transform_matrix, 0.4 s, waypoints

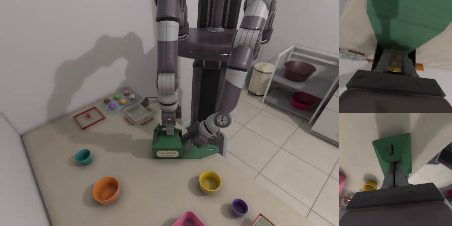R 520 -104 124, 1 1 -100, -97 -24 -1, 8. L 509 -62 34, 18 -70 -69, 97 25 0, 35. Base. Camera 1015 53 666, -72 -23 -65, -27 96 -4
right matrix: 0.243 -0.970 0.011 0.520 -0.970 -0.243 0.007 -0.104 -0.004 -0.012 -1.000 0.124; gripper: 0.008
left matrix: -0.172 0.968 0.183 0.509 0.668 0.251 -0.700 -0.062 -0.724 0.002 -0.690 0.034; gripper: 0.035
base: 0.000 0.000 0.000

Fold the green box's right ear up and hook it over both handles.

right matrix: 0.243 -0.970 0.011 0.518 -0.970 -0.243 0.005 -0.105 -0.002 -0.012 -1.000 0.122; gripper: 0.004
left matrix: -0.192 0.968 0.161 0.501 0.751 0.251 -0.610 -0.028 -0.631 0.004 -0.776 0.048
